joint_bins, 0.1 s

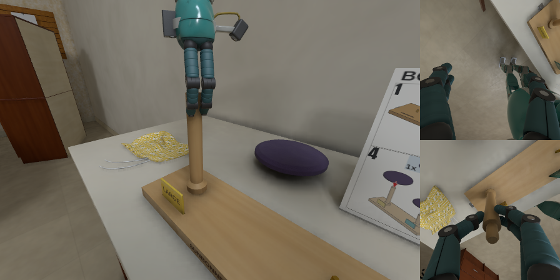R joints 112 31 -84 77 104 -84 -126, 497 27 206, -1 2 -100, -97 -26 0, 18, tips 0 -17 145, 12 15 146, -12 20 146. L joints 9 132 18 111 -47 85 -59, 351 344 353, 0 0 -100, 1 -100 0, 126, tips 0 75 145, 12 -74 147, -12 -74 147. Torso joints 463. Base. Head 0 23. Camera 200 0 265, 92 0 -40, 0 -100 0

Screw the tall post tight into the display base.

129 128 126 128 130 129 165 6 128 128 128 128 128 128 128 128 128 127 128 128 128 128 128 128 255 128 128 128 128 128 128 128 128 128 128 128 128 128 128 128
